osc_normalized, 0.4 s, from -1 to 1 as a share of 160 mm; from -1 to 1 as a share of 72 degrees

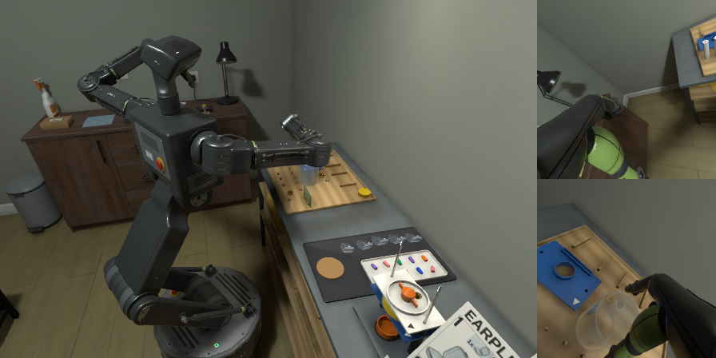R 573 -111 129, 0 -1 -100, 93 -38 0, 96, tips 15 -12 123, 23 102 126, 6 106 125, -10 40 66, -21 39 59. L 314 484 384, 0 0 -100, -100 0 0, 96, tips 15 12 123, 21 -106 124, 4 -106 125, -13 -107 122, -28 -104 102. Base. Camera -376 -891 815, 56 62 -55, 73 -68 -3

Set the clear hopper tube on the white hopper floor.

[0.004, 0.003, -0.108, 0.000, 0.000, 0.000, -1.00, 0.000, 0.000, 0.000, -0.005, 0.006, -0.001, 0.000, 0.000, 0.000, 0.000, 0.000, 0.000, 0.000, 0.000, 0.000, 0.000, 0.000, 0.000, 0.000, 0.000, 0.000, -1.00, 0.000, 0.000, 0.000, 0.000, 0.000, 0.000, 0.000, 0.000, 0.000, 0.000, 0.000, 0.000, 0.000, 0.000, 0.000, 0.000, 0.000, 0.000]
